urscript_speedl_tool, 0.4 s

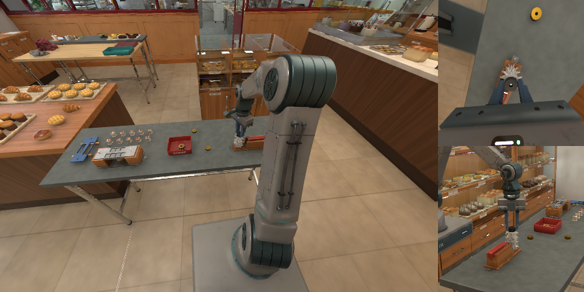R 110 520 569, 0 100 -1, -55 0 84, 29. Base. Camera 636, 0 74 67, 100 0 0

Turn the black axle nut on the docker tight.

speedl(in_tool([-0.001, 0.000, 0.000, 0.00, -0.02, 2.17]), a=5)
rq_move(252)
set_base([0.000, 0.000, 0.000])
